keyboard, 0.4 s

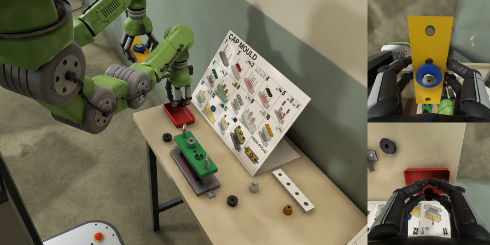R -4 852 1016, 0 100 -1, -46 1 89, 0, tips 18 -6 146, 18 7 146, -18 15 146, -18 -16 147. L -142 737 1136, 0 100 0, 89 0 46, 49, tips 18 33 146, 18 -32 146, -18 -32 146, -18 33 146. Base. Camera 920, 1 68 73, 100 -2 0

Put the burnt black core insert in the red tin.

R> f2 w1 e1 L> x15
